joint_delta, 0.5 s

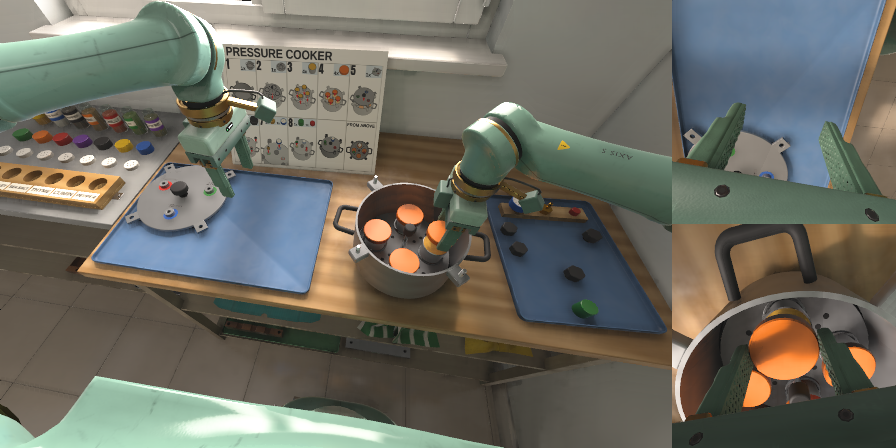R joints 86 38 -86 105 -134 107 129, 475 -159 891, -1 2 -100, -99 12 1, 58. L joints 101 51 -90 107 127 -110 -6, 485 240 975, 1 -1 -100, -99 13 -1, 66. Torso joints 291. Base. Head 8 54. Camera 158 10 1316, 58 8 -81, 14 -99 0

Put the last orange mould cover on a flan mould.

R474497494495482477514490 B500500500
